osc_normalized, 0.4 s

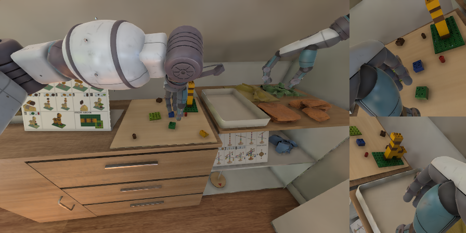R 774 -284 1090, 0 1 -100, 63 78 0, 45, tips 21 25 153, 30 90 154, 6 90 154. L 650 94 982, -1 0 -100, -86 -51 1, 46, tips 22 -25 153, 30 -91 154, 5 -91 154. Base. Camera 262 18 1249, 79 16 -59, 20 -98 0

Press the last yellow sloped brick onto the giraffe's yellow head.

[-0.095, -0.247, -0.001, -0.002, 0.008, -0.152, 0.24, 0.000, 0.000, 0.000, 0.000, 0.000, 0.000, 0.000, 0.000, 0.000, 0.039, -0.530, -0.238, 0.009, -0.006, 0.311, 0.23, 0.000, 0.000, 0.000, 0.000, 0.000, 0.000, 0.000, 0.000, 0.000, 0.000, 0.000, 0.000]
